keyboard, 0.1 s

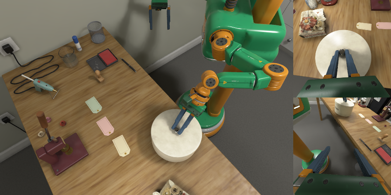R 45 712 861, 1 58 -81, -99 -10 -9, 80. L 94 729 295, -43 79 -45, -72 1 70, 20. Camera 838, -3 86 52, 100 3 0

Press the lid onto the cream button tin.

L> z16
